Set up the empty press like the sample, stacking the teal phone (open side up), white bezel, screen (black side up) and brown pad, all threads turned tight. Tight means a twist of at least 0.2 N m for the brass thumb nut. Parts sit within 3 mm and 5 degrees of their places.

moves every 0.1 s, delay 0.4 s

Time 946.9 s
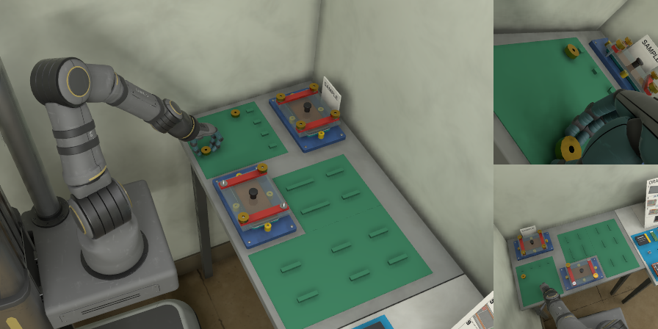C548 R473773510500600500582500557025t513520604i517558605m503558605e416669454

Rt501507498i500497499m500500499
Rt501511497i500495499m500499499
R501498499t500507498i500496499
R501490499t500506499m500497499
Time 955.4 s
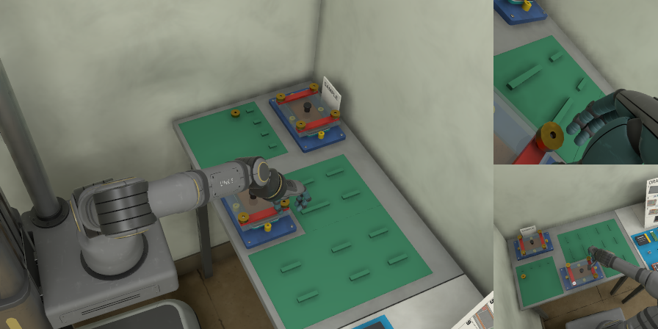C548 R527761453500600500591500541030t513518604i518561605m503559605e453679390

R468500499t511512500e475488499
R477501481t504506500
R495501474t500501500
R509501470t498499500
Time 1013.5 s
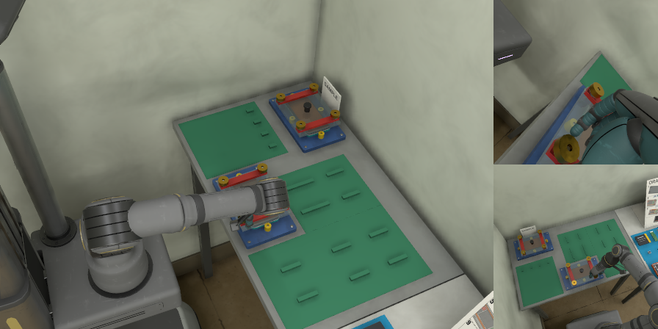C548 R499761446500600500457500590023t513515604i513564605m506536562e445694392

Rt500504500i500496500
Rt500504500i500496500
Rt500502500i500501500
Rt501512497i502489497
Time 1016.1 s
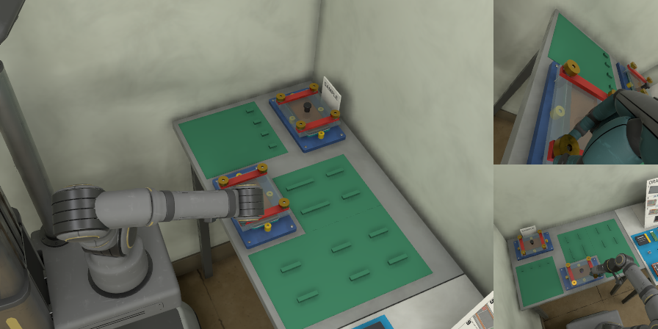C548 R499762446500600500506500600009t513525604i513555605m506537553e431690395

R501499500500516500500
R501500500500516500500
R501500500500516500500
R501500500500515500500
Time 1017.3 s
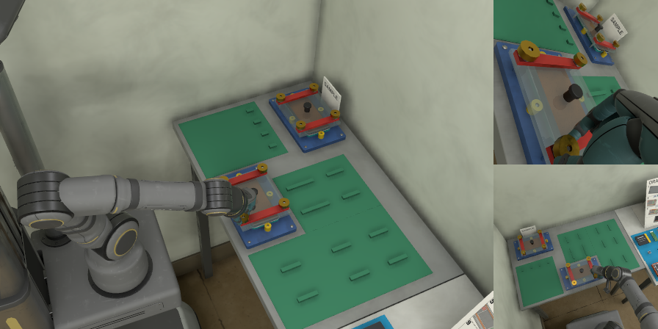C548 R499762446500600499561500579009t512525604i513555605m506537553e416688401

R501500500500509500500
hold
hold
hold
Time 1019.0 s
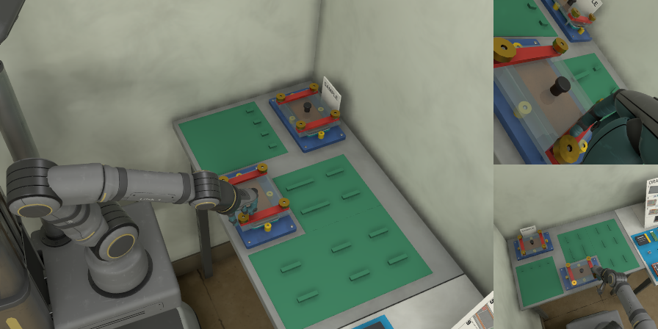C548 R499762446500600500579500562023t511515604i513564605m506536557e410687406

R501499500500484500500
R501499500500472500500
R501500499500461500500
R501500500500455500500
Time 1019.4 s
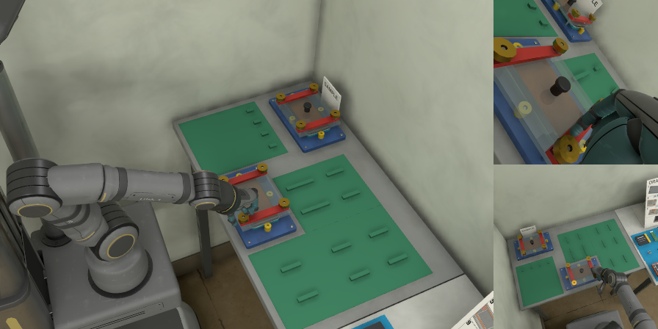C548 R499762446500600499579500562022t512515604i513564605m506536562e410687406

R501500500500451500500
R501500500500450500500e546504488
R501500500500451500500
R501501500500453500500
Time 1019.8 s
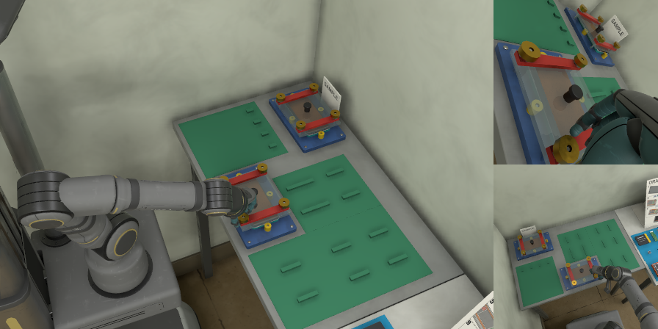C548 R499761446500600500552500585022t512515604i513564605m506536562e416688401

R501501500500458500500
R501501500500466501500
R500500500499480500500
R500500500499492500500
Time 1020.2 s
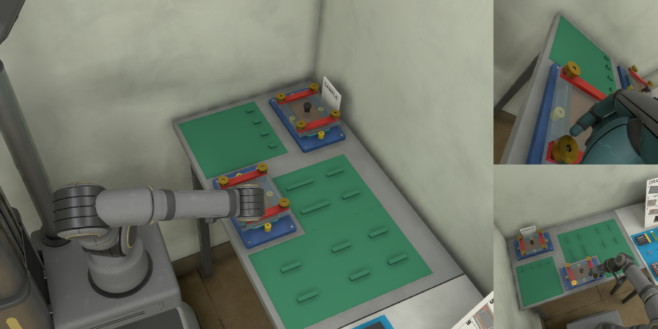C548 R499761446501600500493500600022t512515604i513564605m506536562e432689396

hold
hold
Rt501501500i500499500
Rt501505500i500495500
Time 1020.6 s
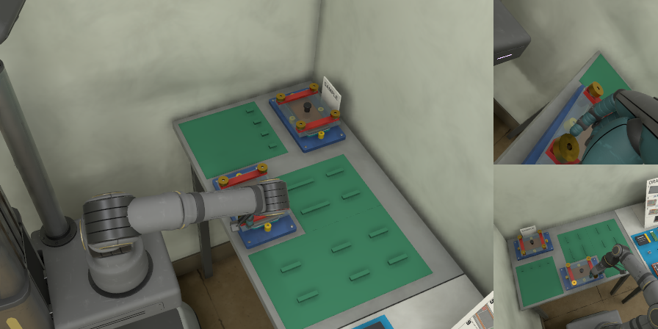C548 R499762446500600500457500590022t512515604i513564605m506536562e444693393

Rt500504500
Rt500504500i500496500
Rt500504500i500496500
Ri500496500
Rt500503500i500496500
Rt500504500i500501500
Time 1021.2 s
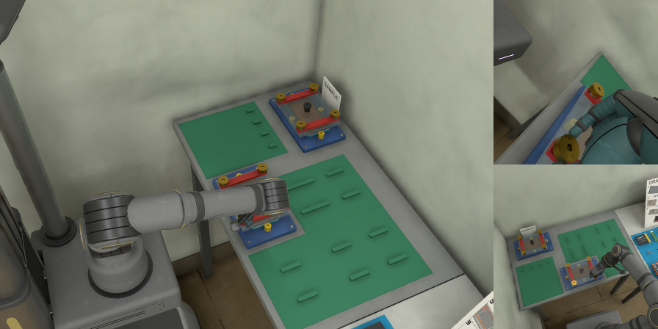C548 R499762446500600500457500590017t513518604i513560605m506536562e444693394

Rt500503499i500496499
Rt501518495i503481494m500500499
Rt503531487i505467485m500500497
Rt504536481i507463479
Rm500500497
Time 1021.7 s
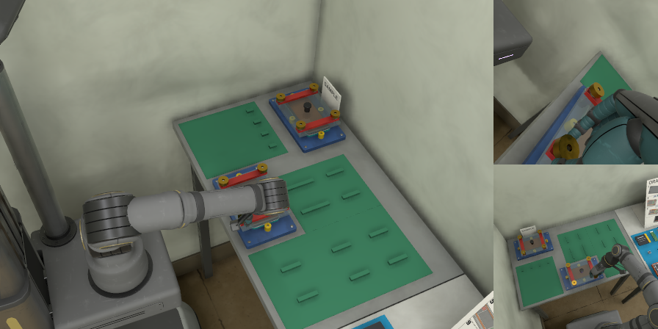C548 R499762446500600500457500590012t513522604i513558606m506536562e444693394

Rt504536481i507464479m500500497
hold
Rm500500497
hold
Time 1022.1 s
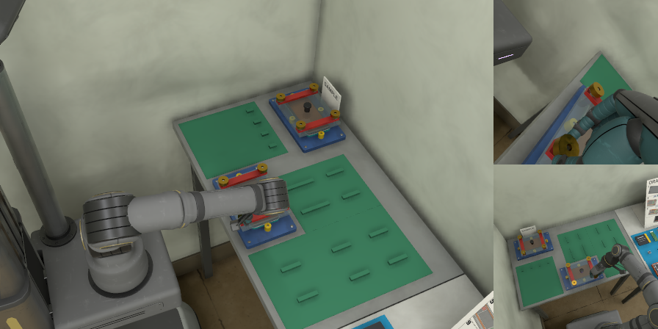C548 R499762446500600500457500590008t514525604i513555605m506536559e444693394

R500500500500506500500
R500499500500514500500m500500498
R500499500500519500500
R501500500500519500500
R501500500500517500500m500501499
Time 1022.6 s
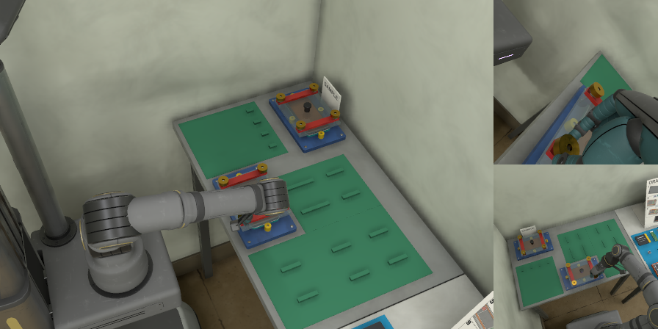C548 R499762446500600500457500590008t514525604i513555605m506536555e444693394

R501500500500516500500
R501499500500516500500
R502499500500516500500
R502499500500517500500
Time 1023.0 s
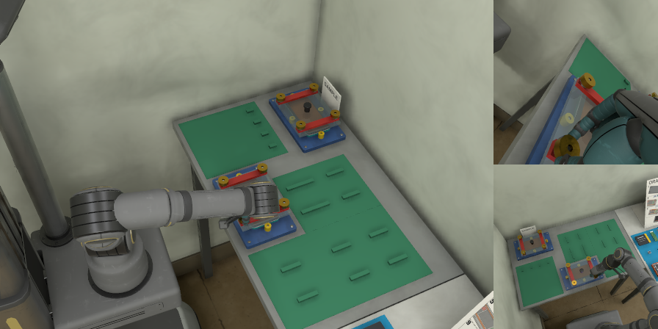C548 R499762446500600500478500597008t511525604i513554605m506536554e439691395

R502499500500517500500t511536481
R502499500500517500500
R502499500500516500500
R502499500500516499500
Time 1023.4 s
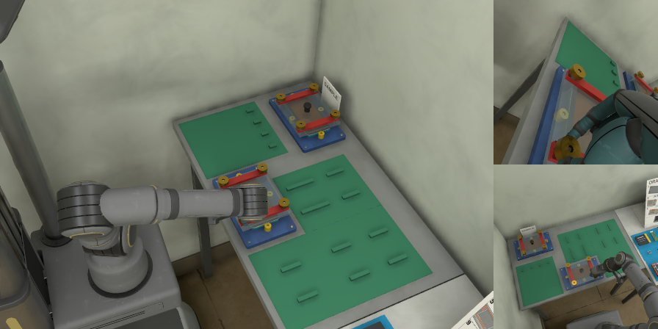C548 R498762446500600500497500600008t508525603i514554605m506537553e433689396

R502499500500516499500t513536480
R502499500500513499500
R503499499500510500500
R503499499500507500500
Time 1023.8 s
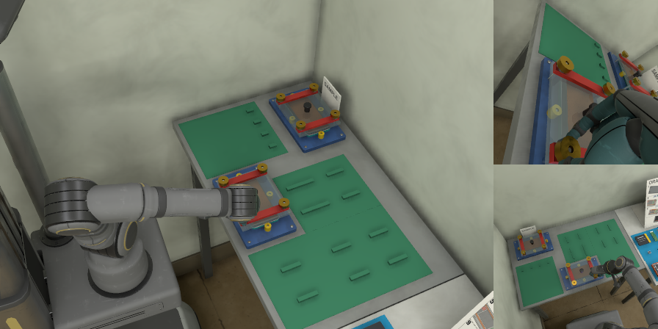C548 R498762446500600500517500599008t507525603i514554605m506537553e428688397

R502499499500506500500t514537480
R502499499500506500500
R502499499500506500500
R502499499500506500500
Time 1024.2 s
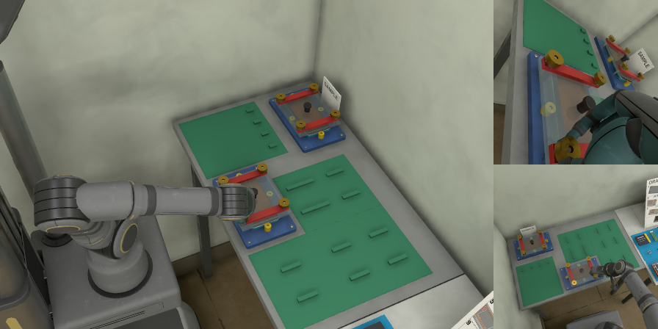C548 R498762446500600500532500595008t507525603i514554605m506537553e423688398

R502499499500506500500t515537479i507466480
R502499499500505499500
R502499499500506499500
R501499500500506500500
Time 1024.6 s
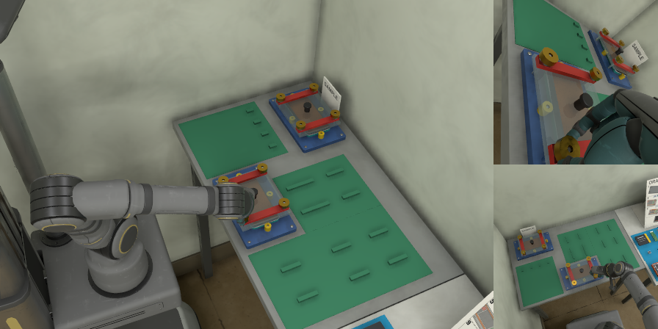C548 R498762446500600500538500592008t508525604i514554605m506537553e422688399

R501500500500506500500
R501500500500505500500
R501499500500506500500
R501499500500506500500
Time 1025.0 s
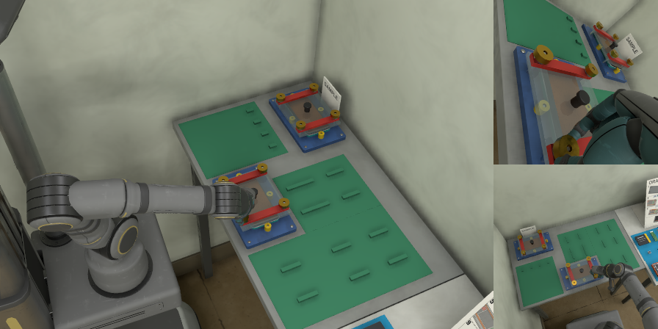C548 R499762446500600500544500590008t511524604i513554605m506537553e420688399

R500499500500506500500
R500500500500506500500
R500500500500506500500
R501499500500506500500
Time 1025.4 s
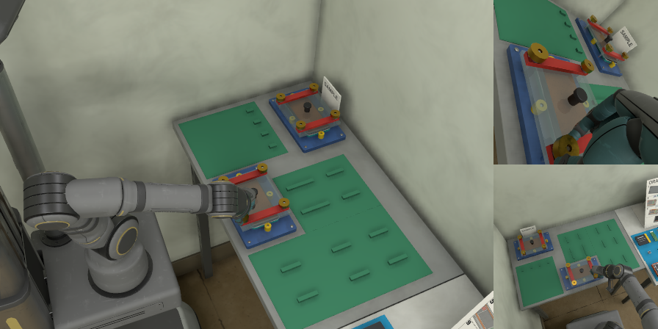C548 R499762446500600500550500587009t512524604i513554605m506537553e419688400

R501499500500506500500
R501500500500506500500
R501500500500506500500
R501499500500506500500i508467481
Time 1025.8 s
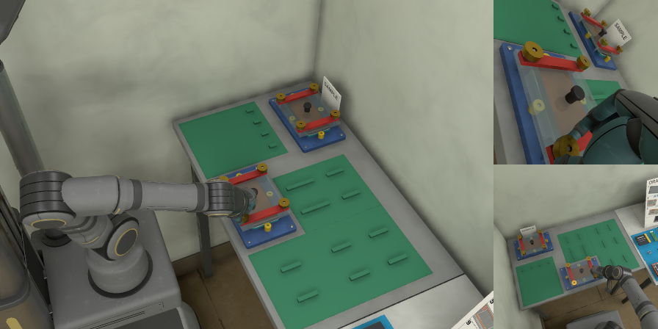C548 R499762446500600500556500583008t512524604i513554605m506537553e417687401

R501499500500506500500
R500499500500509500500
R501500500500513500500
R501500500500513500500
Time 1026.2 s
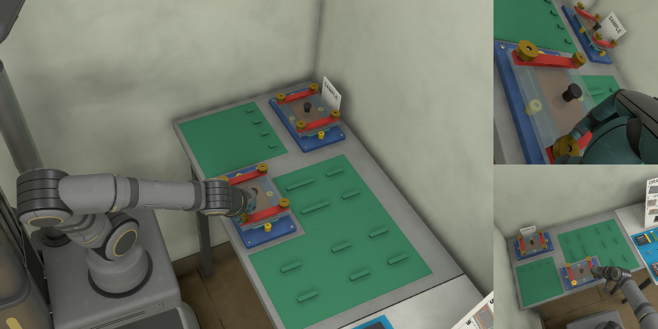C548 R499762446500600500561500579009t512524604i513554605m506537553e416687402

R501500500500510500500
R501499500500507500500
R501499500500506500500
R501500499500506500500t514538478
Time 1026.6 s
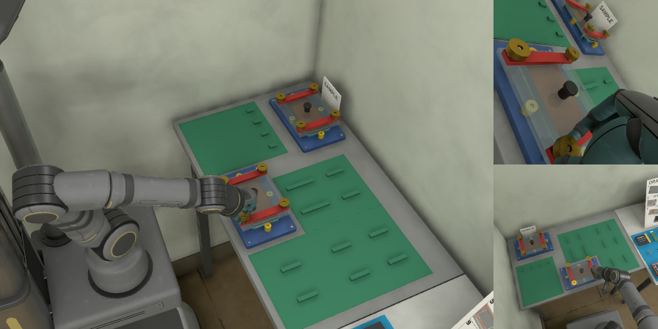C548 R499762446500600500569500572009t511524604i513554605m506537553e413687403

R501500500500506500500
R501500500500500500500
hold
hold
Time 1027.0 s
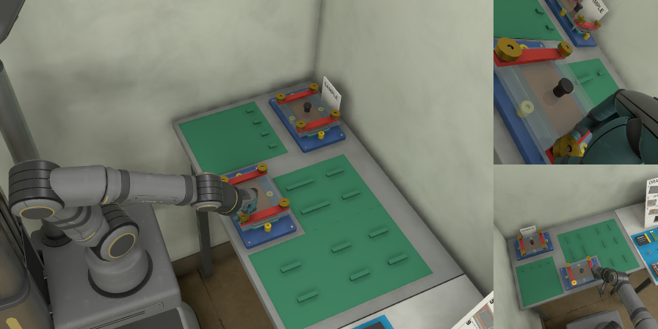C548 R499762446500600500575500566008t511524604i513554605m506537553e411687405

hold
hold
Rt510533483i506471486
Rt504515495i502487496
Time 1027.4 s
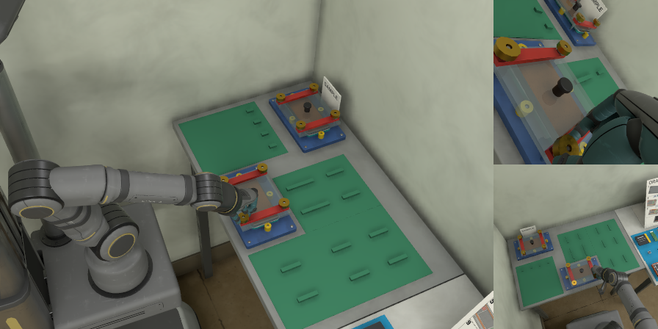C548 R499762446501600500575500566009t513524604i513554605m506537553e411687406

Rt500499500i500501500
Rt500499500
Rt501499500i500501500
Rt501499500i500502500
Rt501496500i500504500
Rt500491500i500510500m500499504
Rt500493500i500507500m500500505
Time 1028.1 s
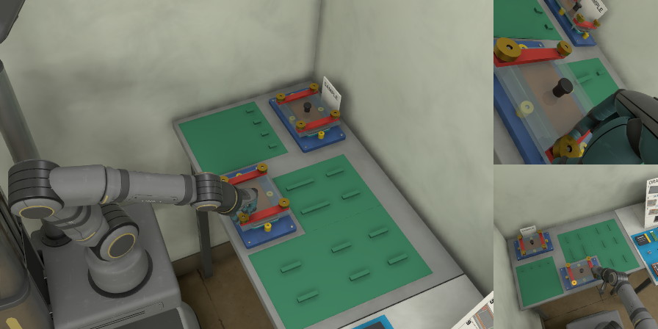C548 R499762446501600500575500566012t513522604i513556605m506537553e411687406

Rt499496500i500503500m500500505
R501499500m499500505
R501491500t500501500m499500505
R503481501500499500500t500501500
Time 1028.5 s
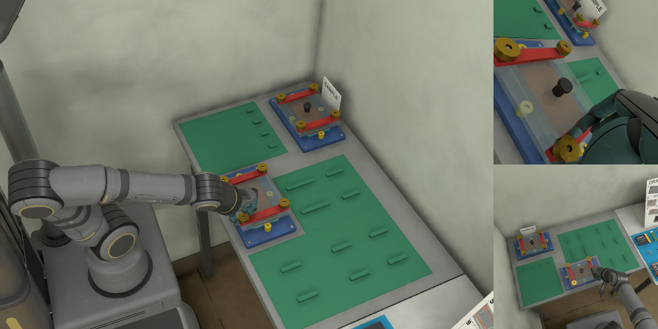C548 R499762446501600500576500565021t513516604i513562605m506537555e411687406

R514474506500496500500m500500502
R529474513500493500500
R544483519500490501500
R551494522500488501500
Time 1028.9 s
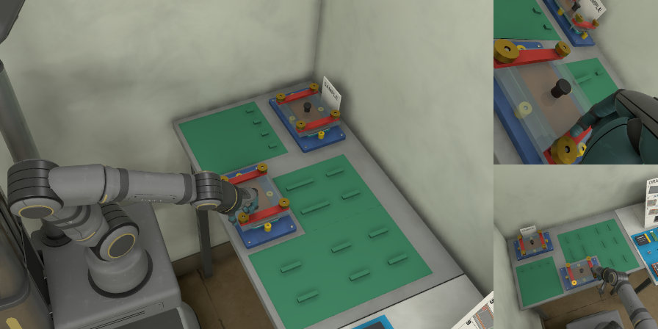C548 R499760446501600500576500565023t513514604i513563605m505537561e411687406

R547510521500487501500
R539521517500487500500
R526525511501488499500
R514523505501490498500
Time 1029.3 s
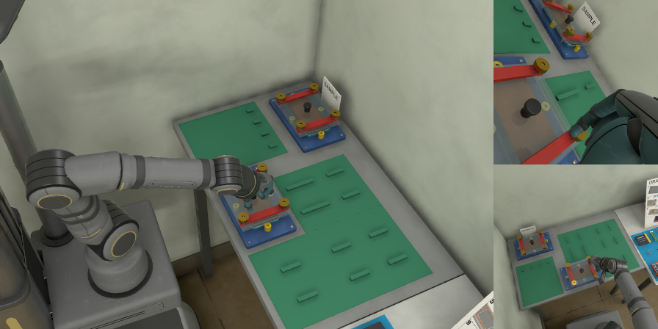C548 R509752451500600500569501572022t513515604i513563605m505536562e418684409

R505515500501493498500
R501508499
R500502499500499500500
hold
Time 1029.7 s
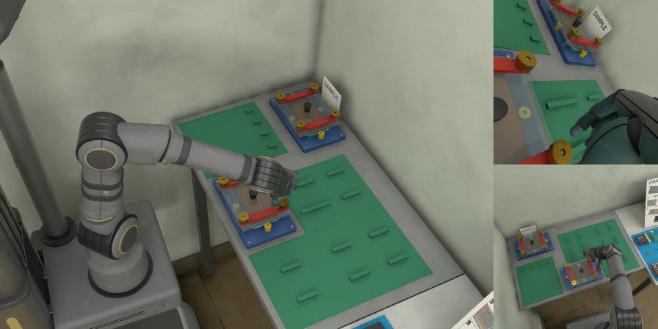C548 R522759457499600500557501582022t513515604i513563605m505536562e437682429

hold
R500500500t500502500i500499500
Rt500505500i500495500
hold
Rt500504500i500495500
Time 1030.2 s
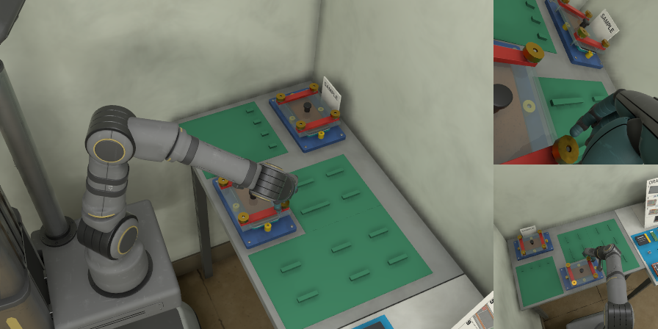C548 R523762457500600500553500585022t513515604i513563605m505536562e440683434

Rt500504500i500495500
Rt500504500i500495500
Rt500504500i500495500
Rt500504499i501496499
Rt501519494i503481493m500500498
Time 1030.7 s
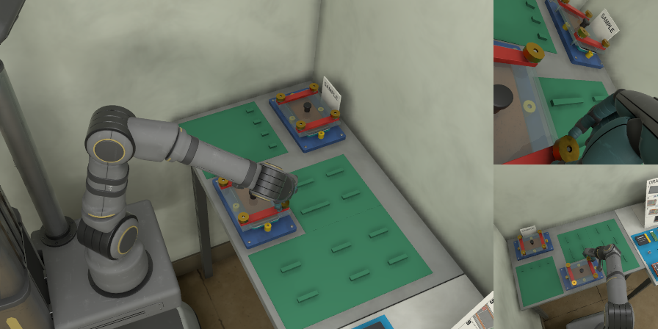C548 R522762457500600500553500585016t513519604i513559605m505536562e440683434

Rt503533485i506469484m500500497
Rt504537481i507464479
Rt504537481i507464479m500500497
hold
Rm500500497
R500500500500500500500
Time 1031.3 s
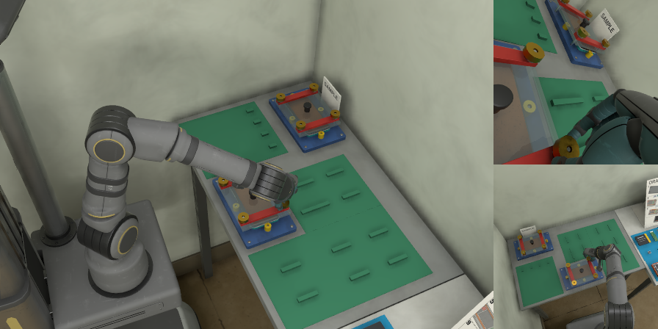C548 R522762457500600500554500584010t514523604i513555605m505537561e440683434

R500500500500506500500
R500500500500514500500t502536481m500500498
R500499500500519500500
R500499500500519500500
R500500500500517500500m500500498
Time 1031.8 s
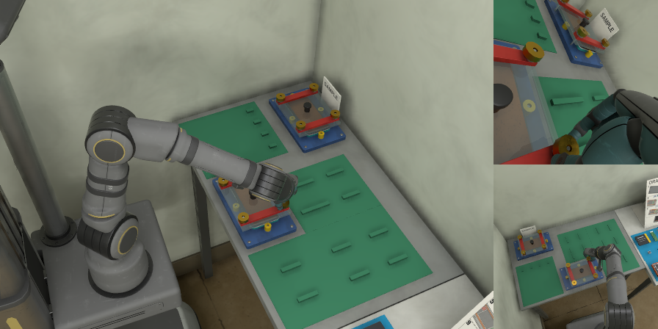C548 R523762457500600500554500584009t515524604i513554605m505537557e440683434

R501500499500516500500
R501500499500516500500
R501500499500516500500
R501499499500516500500t510536481m500501499
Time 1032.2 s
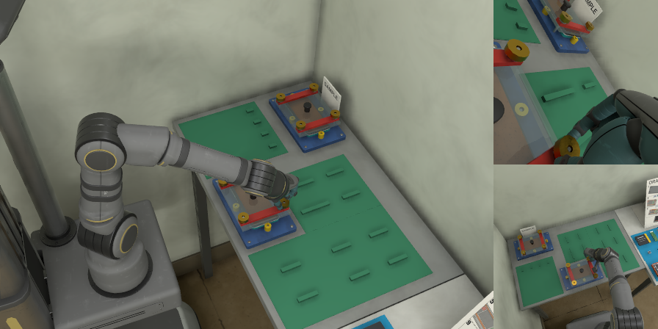C548 R522762457500600500571500571008t511524604i514554605m505537555e436682428

R501499498500516500500
R501499498500516500500
R501499498500516500500
R501499498500517500500t514536481
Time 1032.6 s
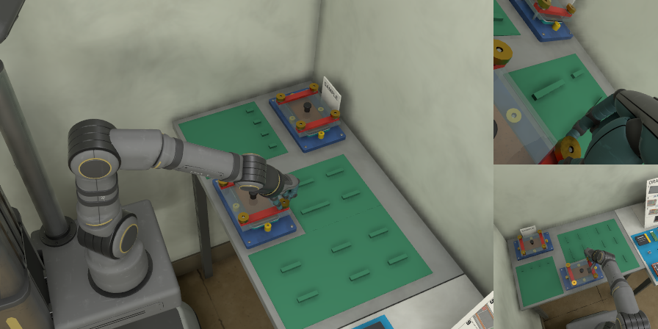C548 R522762457500600500583500555008t507525603i514554605m505537553e434682424

R501499498500517500500
R501499497500514500500t517536481i505466480
R501499497499510500500
R501499497499507501500t519536480i505467480
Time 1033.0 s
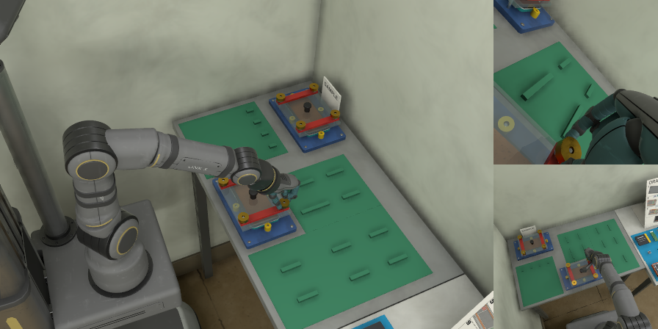C548 R522762458500600500592500538007t505525603i515553605m505538553e432681423

R501499497499507501500
R501499497500507501500t520537479
R501499497500506500500
R501499497500506500500t521537479
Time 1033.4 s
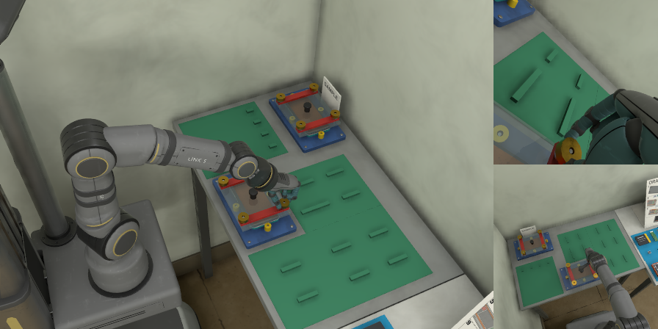C548 R522762458501600500597499524007t503525603i515552605m505538553e431681424

R501499497499506500500
R501499497499507501500
R500499497500507501500t521538478
R500499497500507501500
